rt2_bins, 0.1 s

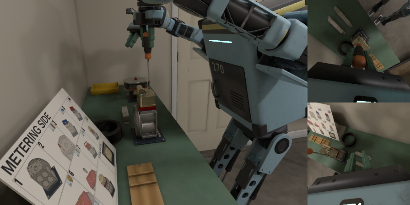R 466 -282 1213, 54 35 -76, 54 -84 0, 20. L 412 -68 1225, 1 -1 -100, -56 83 -1, 29. Base. Camera 556 735 1276, -19 -92 -35, -98 21 -3

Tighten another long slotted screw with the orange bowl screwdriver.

0 128 128 128 128 128 128 210 130 131 133 127 129 166 229 128 128 128
